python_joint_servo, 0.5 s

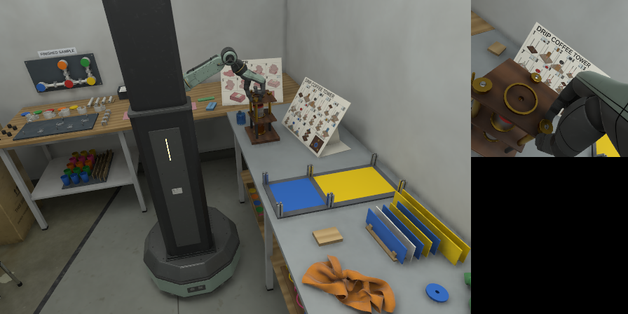R joints 93 -4 119 2 -77 -3, 87 -456 261, 0 0 -100, 1 -100 0, 15, tips 21 32 148, 20 79 150, 9 54 84, -13 50 74. Torso joints 837. Base. Camera -1389 -131 885, 83 -11 -54, -18 -98 -7
arm.servo_j([1.617, -0.075, 2.073, 0.038, -1.350, -0.050])
arm.gripper.move(0.015)
arm.move_thumb(0.021, 0.032, 0.148)
arm.move_index(0.020, 0.079, 0.150)
arm.move_middle(0.009, 0.054, 0.084)
arm.move_ring(-0.013, 0.050, 0.074)
torso.move(0.837)
base.move(0.000, 0.000, 0.000)

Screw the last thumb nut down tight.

arm.gripper.move(0.000)
arm.move_thumb(0.003, 0.044, 0.148)
arm.move_index(0.038, 0.068, 0.149)
arm.move_middle(0.008, 0.053, 0.083)
